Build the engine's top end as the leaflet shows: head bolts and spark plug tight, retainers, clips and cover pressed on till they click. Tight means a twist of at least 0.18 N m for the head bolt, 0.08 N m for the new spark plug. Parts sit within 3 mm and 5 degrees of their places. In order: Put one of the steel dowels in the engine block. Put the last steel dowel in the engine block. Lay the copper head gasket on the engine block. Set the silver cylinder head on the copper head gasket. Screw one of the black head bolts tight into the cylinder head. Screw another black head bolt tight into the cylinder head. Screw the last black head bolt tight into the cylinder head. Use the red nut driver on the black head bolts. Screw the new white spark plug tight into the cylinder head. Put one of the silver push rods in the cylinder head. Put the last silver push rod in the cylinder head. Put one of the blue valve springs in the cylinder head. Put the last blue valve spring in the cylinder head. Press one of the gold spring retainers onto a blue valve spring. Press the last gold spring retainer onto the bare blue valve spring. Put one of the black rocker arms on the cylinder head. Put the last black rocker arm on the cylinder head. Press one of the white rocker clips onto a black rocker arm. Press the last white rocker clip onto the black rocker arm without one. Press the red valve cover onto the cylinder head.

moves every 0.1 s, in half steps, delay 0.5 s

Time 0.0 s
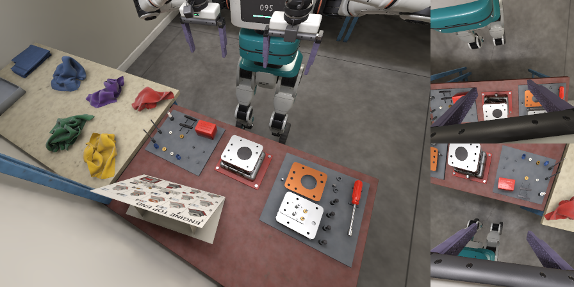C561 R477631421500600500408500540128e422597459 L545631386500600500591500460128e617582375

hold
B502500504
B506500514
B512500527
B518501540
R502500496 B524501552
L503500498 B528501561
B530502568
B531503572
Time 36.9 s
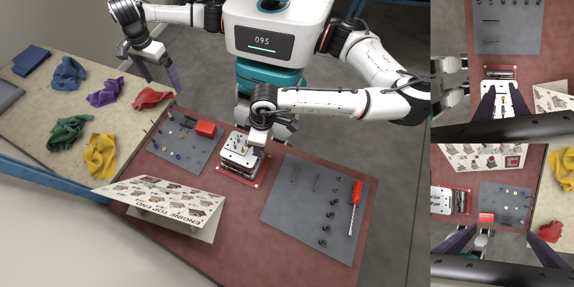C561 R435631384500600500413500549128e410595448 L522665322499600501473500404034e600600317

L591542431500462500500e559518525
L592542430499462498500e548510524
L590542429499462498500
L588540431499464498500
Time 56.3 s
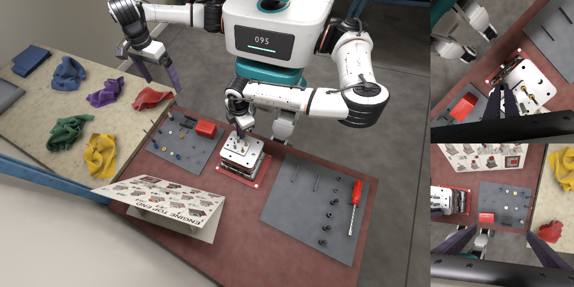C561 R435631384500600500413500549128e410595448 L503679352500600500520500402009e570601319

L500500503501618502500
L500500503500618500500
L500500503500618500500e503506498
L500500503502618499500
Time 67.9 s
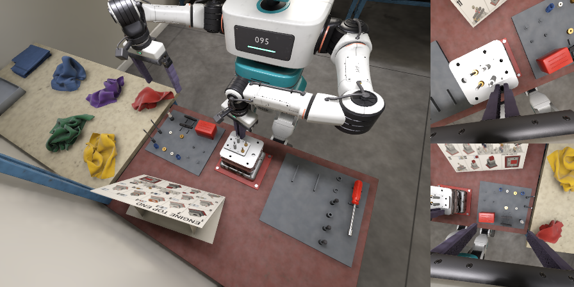C561 R435631384500600500413500549128e410595448 L503680351500600500440500580009e570605319

hold
L500500500500492500500
L500498500500450500500
L500496500500406500500e498490501
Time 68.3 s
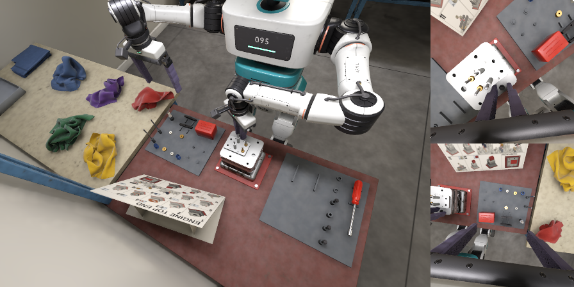C561 R435631384500600500413500549128e410595448 L503680352500600500449500586024e570606319

L500492500500386500500
L500490500500382500500e501484502
L500492500500382500500e500484503
L500496500500382500500e500486503
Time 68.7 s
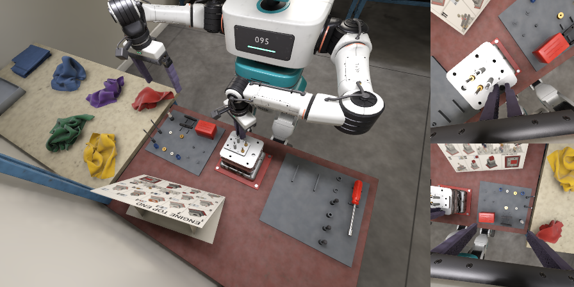C561 R435631384500600500413500549128e410595447 L503680352500600500436500576015e570606319

L500498500500382500500
L502500499500382500500
L500500497500382500500e500486503
L502500499500382500500
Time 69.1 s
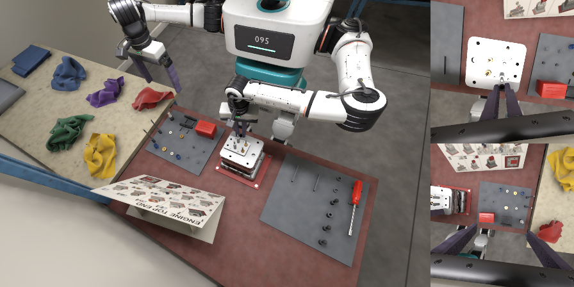C561 R435631384500600500413500549128e410595448 L503678352500600500400500499015e570602319

L500500500500382500500
L498500501500384500500e500484503
L500500500500382500500
L500500497500382500500
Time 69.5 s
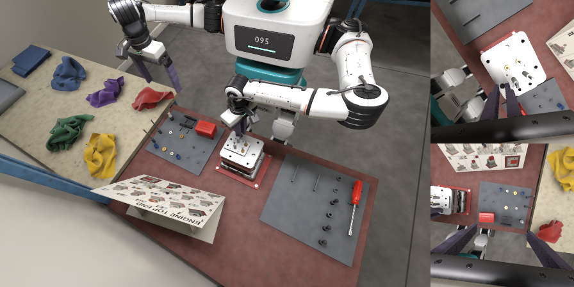C561 R435631384500600500413500549128e410595447 L503678352500600500439500421015e570600319

L500506500500382500500e498486504
L500508500500382500500
L501508502500382500500
L500508500501388502500e498486504
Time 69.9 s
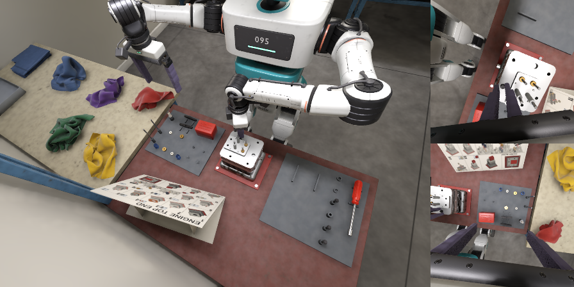C561 R435631384500600500413500549128e410595447 L503677352500600500512500401014e570598320

L500504500501416502500
L500502500500448500485
L500500500500476500500
hold
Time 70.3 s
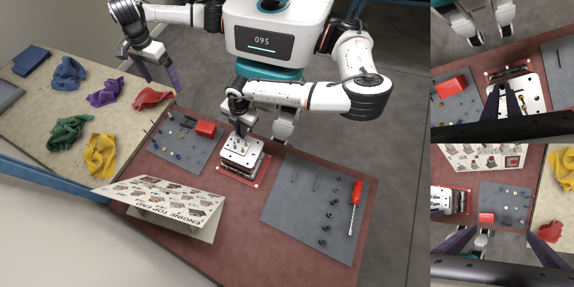C561 R435631384500600500413500549128e410595447 L503679352500600499591500458015e569595321

L500500500
hold
hold
L500500500500550500500
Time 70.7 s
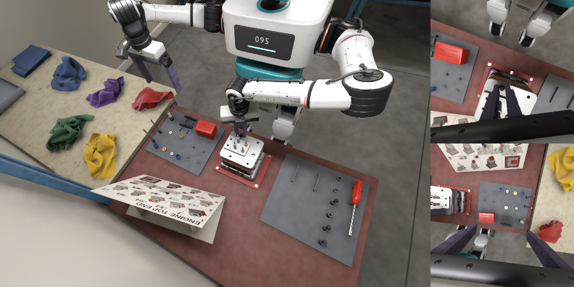C561 R435631384500600500413500549128e410595448 L503680352500600500600500501015e569593321

L500500500500598500500
L500500500500616500500e502512496
L500500500500616500500
L500500500500616500500
L500500500499618498500e500512497
L500500500499618498500
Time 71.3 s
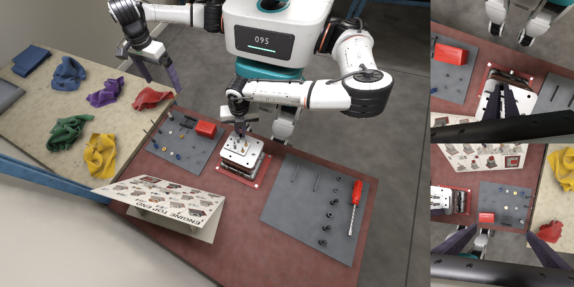C561 R435631384500600500413500549128e410595448 L503680352500600500597500476009e569595321

L498500501500618500500
L498500501500618500500e500510497
L498500501500616500500
L498500501500616500500
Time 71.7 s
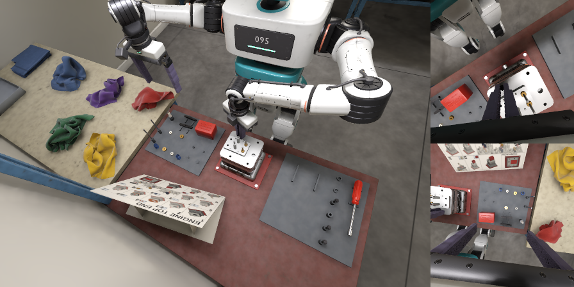C561 R435631384500600500413500549128e410595448 L503680352500600500553500415009e570597320

L498500501500618500500e503508498
L500500503500618500500
L500500503500618500500
L500500503500618500500e503508498
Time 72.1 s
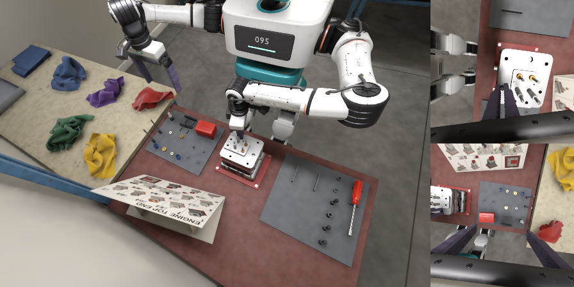C561 R435631384500600500413500549128e410595448 L503680352500600500456500410009e570600319

L500500503502616499500
L500500503502616499500
L501500502500618500500e502506499
L501500502501618502500
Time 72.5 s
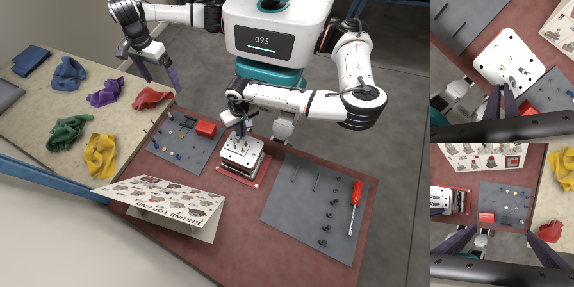C561 R435631384500600500413500549128e410595448 L503680351500600499402500478009e570603319

L501500502502612499500
L501500502502584499500
L501500502500552500500e498498501
L500500500500524500500
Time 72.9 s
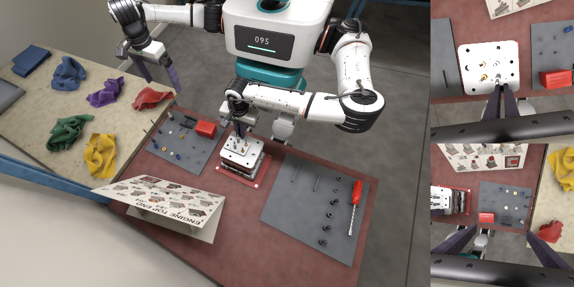C561 R435631384500600500413500549128e410595448 L503680351500600499422500562009e570605319

L500500500500508500500
hold
hold
L498500501500500500515
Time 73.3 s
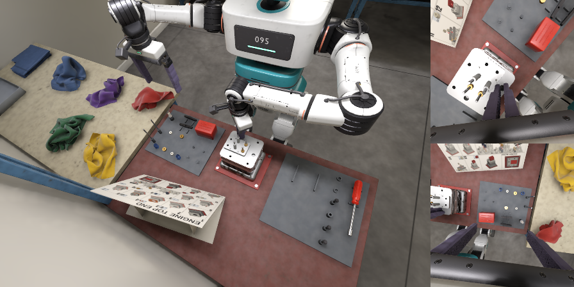C561 R435631384500600500413500549128e410595448 L503680352500600500481500598009e570606319

L498500501500500500505
hold
hold
L500488490
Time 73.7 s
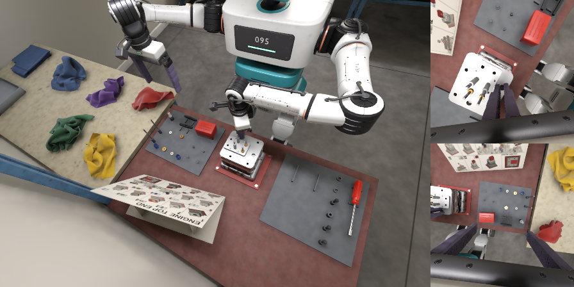C561 R435631384500600500413500549128e410595448 L503680352500600500488500599010e570606319

L500468497
L500438500
L500408500
L519416485500490500509
L551452461500472500500e562472493
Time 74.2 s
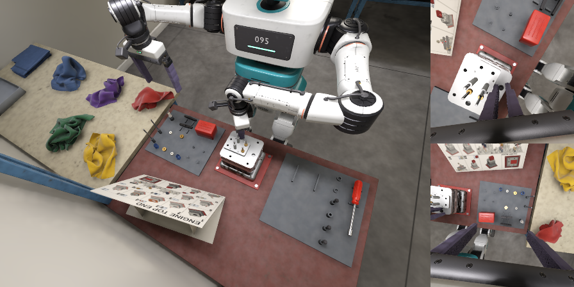C561 R435631384500600500413500549128e410595448 L503680352500600500488500599015e570605319

L575490443500452500500e592490488
L584518436500434500500e600510489
L584534436502424499500e602516495
L584538439500422497500
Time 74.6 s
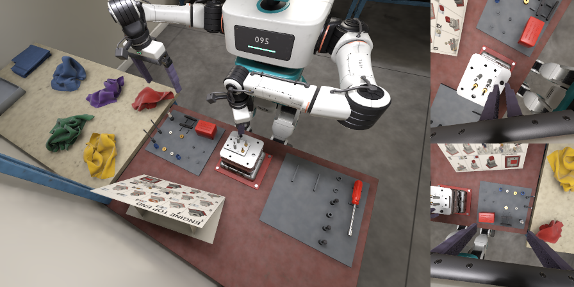C561 R435631384500600500413500549128e410595448 L503664352500600500487500599015e573598319

L584536439499422498500
L586536437499422498500
L586536437500422500500
L584536436500422500500
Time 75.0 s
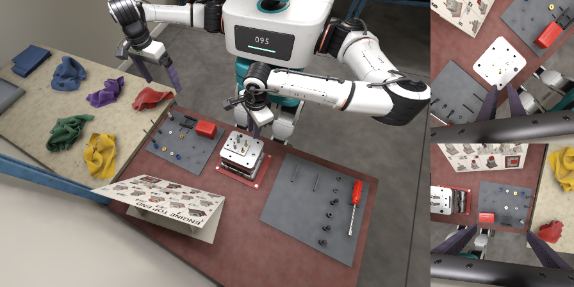C561 R435631384500600500413500549128e410595448 L519664339499600500449500586024e595599317

L583536437500422497500e572518528
L583536437500422497500e567514532
L583536437499422498500e564518534
L584536436499422498500e559518535
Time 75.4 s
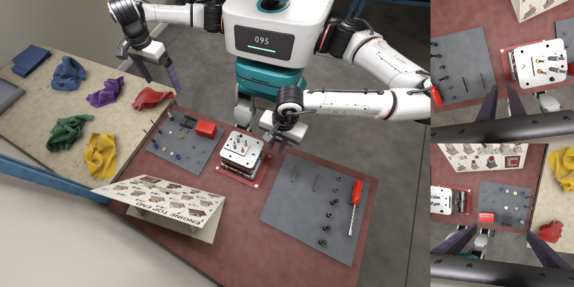C561 R435631384500600500413500549128e410595448 L538672325499600500409499541024e616604320

L586536437499422498500e547514532
L584536439499422498500
L580534440499428498500
L576534442499438498500
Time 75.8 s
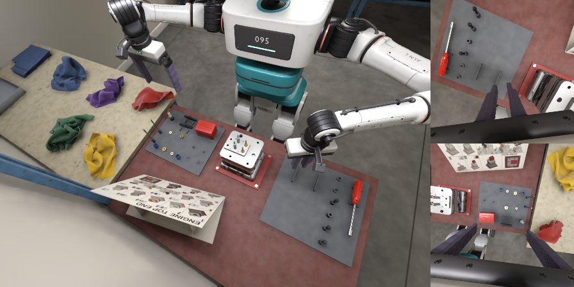C561 R435631384500600500413500549128e410595448 L554679313500600501401500489024e628607325

L562536453498456501500
L543538470500476500500
L524534482499490498500
L507522492
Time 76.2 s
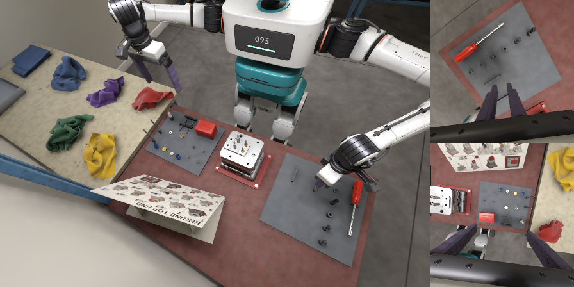C561 R435631384500600500413500549128e410595448 L575688297500600500429500429024e641612334

L502510499
hold
hold
hold
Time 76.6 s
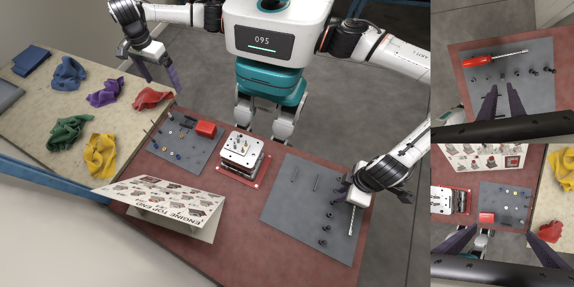C561 R435631384500600500413500549128e410595448 L587696288500600501452501412024e643614336

L499520498
L499538498
L500538500
L500524500500502500476
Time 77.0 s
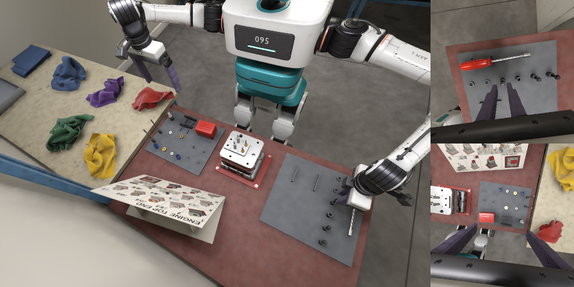C561 R435631384500600500413500549128e410595448 L588698288500600500452500412024e643614336

L500510500
hold
hold
L500500500
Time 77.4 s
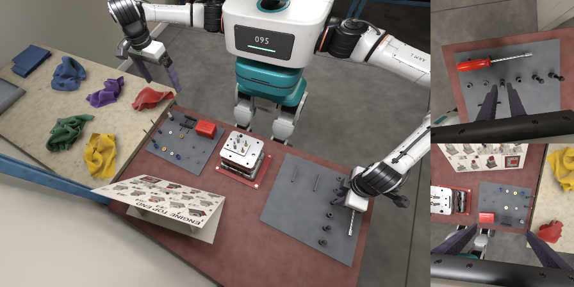C561 R435631384500600500413500549128e410595448 L587704287500600500452500412024e642616335

hold
L500496500
L500472500
L494444502500496500500
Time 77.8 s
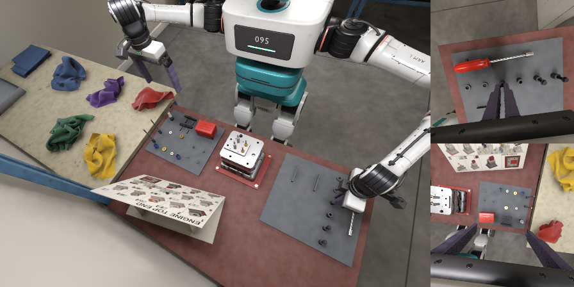C561 R435631384500600500413500549128e410595448 L587705287500600500452500412009e642616334

Re500502500 L471426512500486500500e499478498
L443422524500474500500
L418432534502454499500
L404446543502438499500
L398452545501432502500
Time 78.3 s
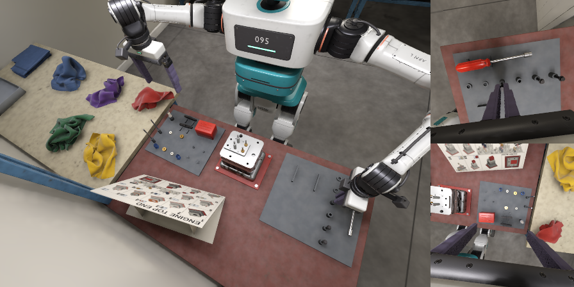C561 R435631384500600500413500549128e410595448 L587699288500600500453500412009e643615335

L397454543501432502500e438474462
L397454543501430502500e428468462
L398452545501430502500
L398452545501430502500
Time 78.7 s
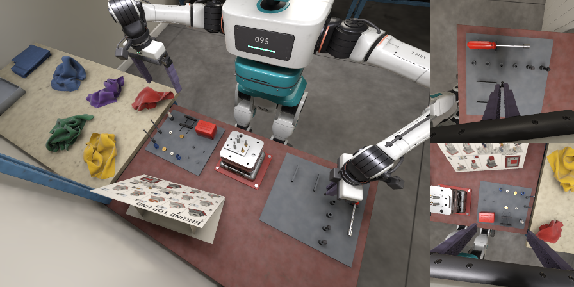C561 R435631384500600500413500549128e410595447 L571684295500600499484500401009e636610330

L397452543501430502500
L398452545501430502500e405462481
L398452545500430500500e406460489
L398452545500430500500e402460497
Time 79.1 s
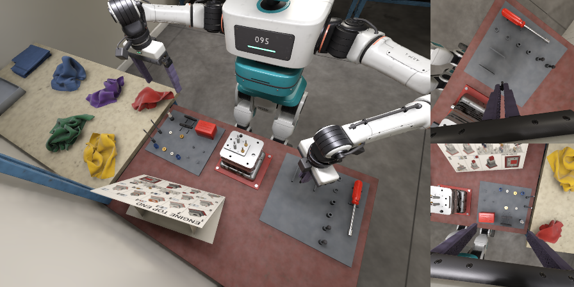C561 R435631384500600500413500549128e410595447 L548674305500600499535499406009e621604322

L395452544501430502500e401462505
L397452543500430503500e402462514
L400456543500434503500e403466521
L401468542500448503500e407474526
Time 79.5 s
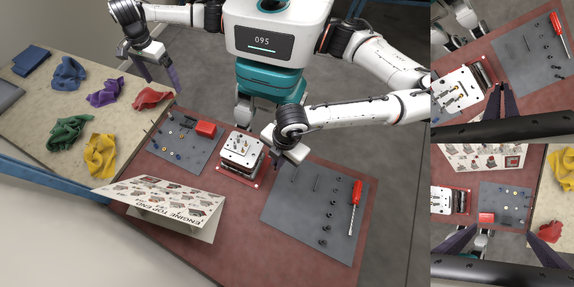C561 R435631384500600500413500549128e410595447 L528665313500600500574499432009e606599318

L411490538501464502500
L447526523501482502500
L484558505
L502564499
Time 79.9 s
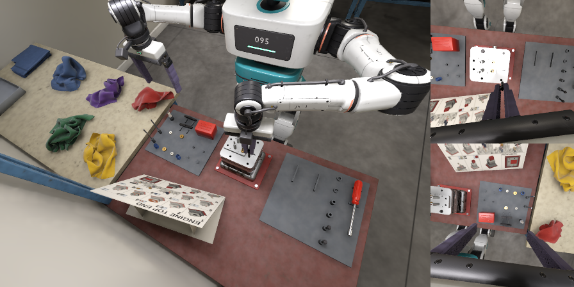C561 R435631384500600500413500549128e410595447 L503653325501600500599499485009e578588321

L503552498498500501500
L500538500
L500524500
L500512500
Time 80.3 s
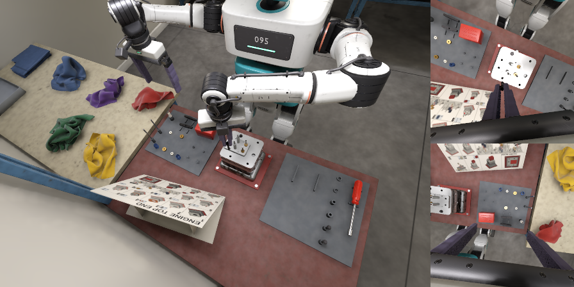C561 R435631384500600500413500549128e410595448 L490657330500600500600500502009e565590324

hold
L500500500
hold
hold
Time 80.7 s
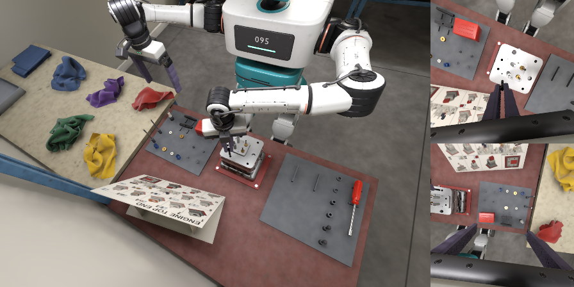C561 R435631384500600500413500549128e410595448 L491666330500600500600500502009e565594322

L500502500
L501506502
L501510502
L500510500
L500510500
L500512500e500500500
L500512500e500500500
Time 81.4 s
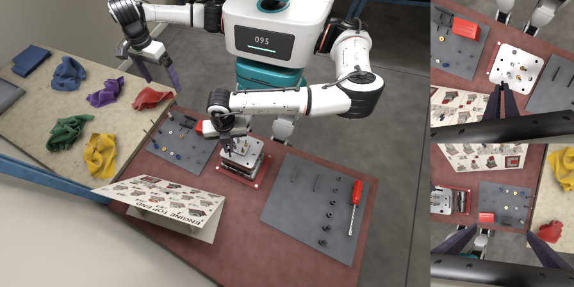C561 R435631384500600500413500549128e410595448 L491667330500600500600500502009e565594322

L500510500e500502500
L500512500
L500512500
L500510500
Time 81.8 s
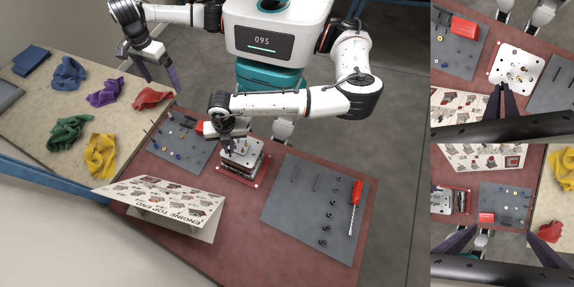C561 R435631384500600500413500549128e410595448 L491669330500600500600500502009e565595322

L500510500
L500510500
L500512500
L500512500
